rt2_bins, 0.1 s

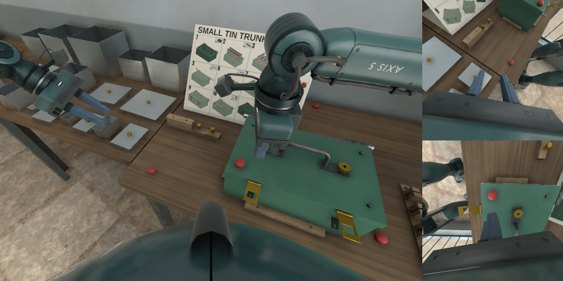R 354 -101 978, 0 0 -100, 99 -13 0, 0. L 501 298 950, 3 -67 -75, -100 -3 -2, 36. Base. Head 0 48. Camera 107 0 1284, 67 0 -74, 0 -100 0

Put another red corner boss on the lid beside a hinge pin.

0 124 117 137 128 128 128 255 118 113 116 144 128 123 173 128 128 128 128 128
